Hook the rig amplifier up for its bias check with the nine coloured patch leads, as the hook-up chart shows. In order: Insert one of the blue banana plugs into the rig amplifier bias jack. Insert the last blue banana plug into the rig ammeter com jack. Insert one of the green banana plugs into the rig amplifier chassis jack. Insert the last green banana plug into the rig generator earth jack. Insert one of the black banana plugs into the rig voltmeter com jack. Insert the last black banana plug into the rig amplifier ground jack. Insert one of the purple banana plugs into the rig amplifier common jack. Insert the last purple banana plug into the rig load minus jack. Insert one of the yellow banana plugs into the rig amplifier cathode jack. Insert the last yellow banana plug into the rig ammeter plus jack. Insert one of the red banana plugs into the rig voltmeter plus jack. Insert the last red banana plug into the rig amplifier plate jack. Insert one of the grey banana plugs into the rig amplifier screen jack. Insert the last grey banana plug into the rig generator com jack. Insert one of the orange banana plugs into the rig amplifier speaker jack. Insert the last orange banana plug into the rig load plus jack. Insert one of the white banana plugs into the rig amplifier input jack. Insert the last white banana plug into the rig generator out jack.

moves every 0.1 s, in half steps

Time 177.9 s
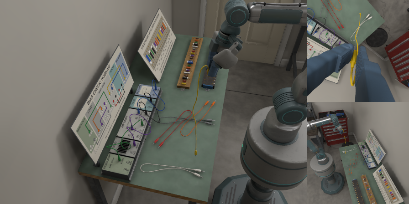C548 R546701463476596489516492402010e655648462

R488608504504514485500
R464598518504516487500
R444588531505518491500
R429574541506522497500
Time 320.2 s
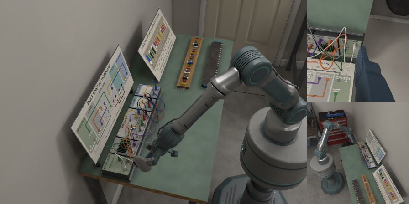C548 R480787424458590513459494409089e575669442

R575486484
R547492491
R524496496
hold
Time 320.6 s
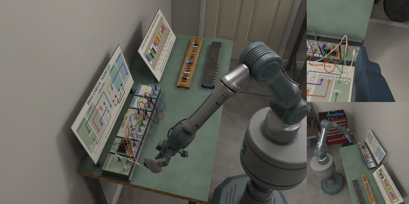C548 R488786422459590513460495409089e581664441

hold
hold
hold
hold
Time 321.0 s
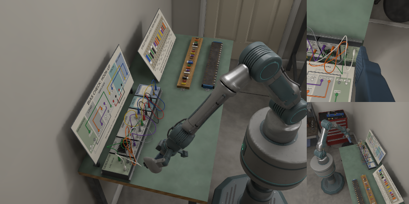C548 R488786422459590513460495409089e581664441

hold
hold
hold
hold
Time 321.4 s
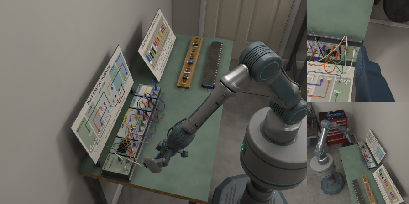C548 R488786422459590513460495409089e581664441

done
